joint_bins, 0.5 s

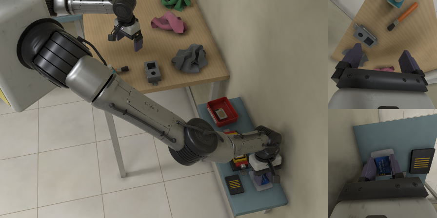R joints 27 52 -44 45 51 -66 -65, 393 -676 33, -18 -29 -94, -85 53 0, 36. L joints 45 18 -65 94 48 -98 63, 477 47 187, 0 0 -100, 0 100 0, 94. Torso joints 545. Base. Camera -227 -784 1133, 45 41 -79, 66 -75 -2

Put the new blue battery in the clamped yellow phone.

126 133 129 137 129 124 131 70 128 128 128 128 128 128 128 255 128 128 128 128
